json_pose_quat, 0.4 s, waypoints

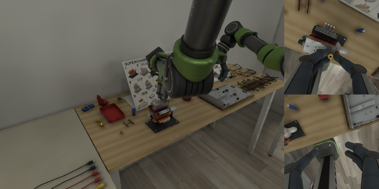R 444 -267 1011, 0 0 -100, -24 -97 0, 65, tips 0 -42 145, 12 40 146, -12 40 146. L 539 -31 939, 1 0 -100, 31 -95 1, 5, tips 0 12 146, 12 -9 147, -12 -11 147. Base. Camera -102 480 1421, 75 -44 -50, -52 -85 -3
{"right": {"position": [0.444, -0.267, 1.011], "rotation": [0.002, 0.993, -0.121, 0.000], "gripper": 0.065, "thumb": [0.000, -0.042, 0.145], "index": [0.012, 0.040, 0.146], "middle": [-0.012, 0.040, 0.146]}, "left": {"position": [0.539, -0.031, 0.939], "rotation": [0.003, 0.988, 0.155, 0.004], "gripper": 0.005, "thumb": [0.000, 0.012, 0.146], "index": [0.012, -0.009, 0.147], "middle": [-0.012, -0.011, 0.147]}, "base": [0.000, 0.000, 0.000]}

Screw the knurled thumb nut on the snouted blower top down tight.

{"right": {"index": [0.012, 0.041, 0.146]}, "left": {"position": [0.536, -0.031, 0.938], "rotation": [-0.002, 0.960, -0.280, 0.004], "gripper": 0.000, "thumb": [0.000, 0.002, 0.141], "index": [0.012, -0.002, 0.144], "middle": [-0.012, -0.003, 0.144]}}
